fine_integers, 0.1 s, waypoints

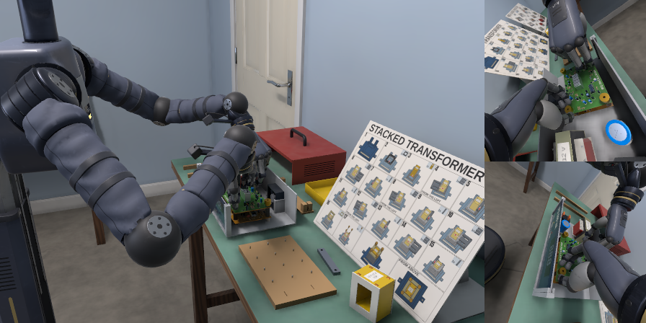R 457 -102 894, 0 -1 -100, 21 98 -1, 17, tips 13 31 124, 23 62 125, 6 62 124, -10 42 56, -22 41 51. L 532 14 895, -1 0 -100, -31 95 1, 16, tips 16 -31 124, 24 -62 125, 6 -62 124, -10 -41 57, -22 -42 51. Base. Camera 244 -1076 1397, 22 90 -37, 97 -24 -2
45671,-10188,89384,3258,31220,-209,1651,1333,3062,12399,2326,6222,12485,638,6204,12441,-968,4190,5621,-2235,4096,5144,53151,1416,89478,4929,-30950,-70,1576,1629,-3107,12395,2356,-6166,12465,619,-6199,12399,-995,-4111,5712,-2182,-4151,5101,0,0,0

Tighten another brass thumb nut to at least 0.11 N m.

45781,-10158,89382,-4061,31151,-33,1839,1343,3042,12403,2326,6312,12484,638,6249,12440,-969,4098,6014,-2128,4045,5452,53240,1423,89437,12029,-28980,-40,1787,1528,-3005,12396,2356,-6321,12515,619,-6348,12449,-995,-4061,6069,-2181,-4052,5397,-1,-3,1
